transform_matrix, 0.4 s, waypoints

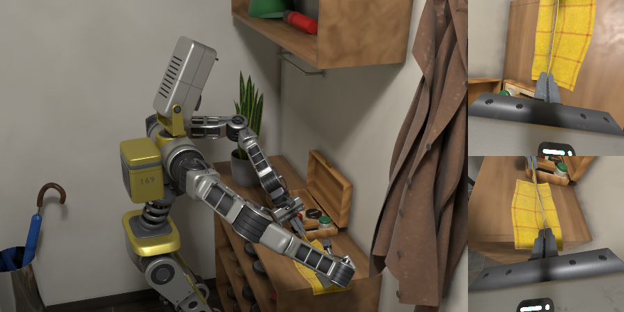R 412 -450 67, 37 75 -55, 88 -9 46, 2. L 429 -229 69, 40 -41 -82, -86 14 -49, 2. Base. Camera -353 -1560 1054, 34 85 -41, 93 -37 -1
right matrix: -0.298 0.881 0.367 0.412 0.656 -0.090 0.750 -0.450 0.694 0.464 -0.551 0.067; gripper: 0.002
left matrix: -0.319 -0.861 0.396 0.429 -0.899 0.143 -0.413 -0.229 0.299 -0.488 -0.820 0.069; gripper: 0.002
base: 0.000 0.000 0.000

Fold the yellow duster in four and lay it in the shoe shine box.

right matrix: -0.290 0.889 0.353 0.392 0.660 -0.081 0.747 -0.447 0.693 0.450 -0.564 0.022; gripper: 0.000
left matrix: -0.313 -0.872 0.377 0.409 -0.903 0.149 -0.403 -0.226 0.294 -0.467 -0.834 0.024; gripper: 0.000
